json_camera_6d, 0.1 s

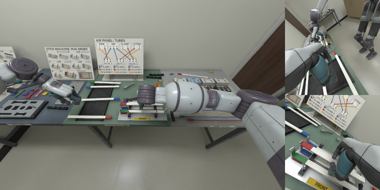R -10 64 669, -2 68 74, -2 -74 68, 5, tips 25 39 134, 27 74 135, 9 56 79. L -418 53 576, 0 67 74, -100 -4 4, 11, tips 24 -36 133, 26 -81 136, 9 -54 93. Base. Head 0 48. Camera 1437, 0 -67 -74
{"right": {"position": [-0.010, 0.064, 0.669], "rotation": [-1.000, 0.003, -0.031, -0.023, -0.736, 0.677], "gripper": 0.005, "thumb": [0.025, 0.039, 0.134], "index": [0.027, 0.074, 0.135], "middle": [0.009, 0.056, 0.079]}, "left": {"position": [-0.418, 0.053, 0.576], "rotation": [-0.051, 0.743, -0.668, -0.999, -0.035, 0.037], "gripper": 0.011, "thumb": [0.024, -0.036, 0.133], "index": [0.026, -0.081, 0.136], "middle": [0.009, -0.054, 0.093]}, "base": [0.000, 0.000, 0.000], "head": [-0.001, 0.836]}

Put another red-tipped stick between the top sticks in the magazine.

{"right": {"position": [-0.010, 0.081, 0.686], "rotation": [-0.999, -0.002, -0.036, -0.023, -0.734, 0.678], "gripper": 0.000, "thumb": [0.026, 0.046, 0.131], "index": [0.028, 0.067, 0.132], "middle": [0.009, 0.056, 0.078]}, "left": {"position": [-0.419, 0.053, 0.576], "rotation": [-0.051, 0.742, -0.668, -0.999, -0.035, 0.037], "gripper": 0.011, "thumb": [0.024, -0.036, 0.133], "index": [0.026, -0.080, 0.136], "middle": [0.009, -0.054, 0.092]}, "base": [0.000, 0.000, 0.000], "head": [0.000, 0.835]}
